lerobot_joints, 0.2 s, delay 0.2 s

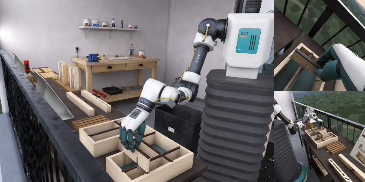R joints 21 9 84 -5 -69 22, 562 -330 121, 4 1 -100, 93 -38 3, 3, tips 15 36 124, 21 54 126, 5 54 124, -13 51 122, -28 50 109. Torso joints 448. Base. Camera 1127 -64 509, -87 -40 -28, -43 90 3
{"j1.pos": 21.3, "j2.pos": 9.1, "j3.pos": 84.4, "j4.pos": -4.6, "j5.pos": -68.8, "j6.pos": 22.3, "grip.pos": 3, "thumb_x.pos": 15.4, "thumb_y.pos": 35.8, "thumb_z.pos": 124.4, "index_x.pos": 21.0, "index_y.pos": 54.3, "index_z.pos": 126.1, "middle_x.pos": 4.6, "middle_y.pos": 53.8, "middle_z.pos": 124.1, "ring_x.pos": -12.6, "ring_y.pos": 51.5, "ring_z.pos": 122.0, "little_x.pos": -27.8, "little_y.pos": 50.5, "little_z.pos": 109.2, "t1.pos": 448.0, "forward.pos": 0.0, "left.pos": 0.0, "turn_left.pos": 0.0}

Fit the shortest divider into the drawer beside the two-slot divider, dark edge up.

{"j1.pos": 20.9, "j2.pos": 8.8, "j3.pos": 82.7, "j4.pos": -4.9, "j5.pos": -66.7, "j6.pos": 22.7, "grip.pos": 0, "thumb_x.pos": 15.0, "thumb_y.pos": 50.9, "thumb_z.pos": 119.3, "index_x.pos": 20.3, "index_y.pos": 45.0, "index_z.pos": 122.6, "middle_x.pos": 4.7, "middle_y.pos": 51.6, "middle_z.pos": 122.9, "ring_x.pos": -12.1, "ring_y.pos": 48.7, "ring_z.pos": 120.8, "little_x.pos": -27.8, "little_y.pos": 50.3, "little_z.pos": 109.2, "t1.pos": 448.0, "forward.pos": 0.1, "left.pos": 0.1, "turn_left.pos": 0.0}
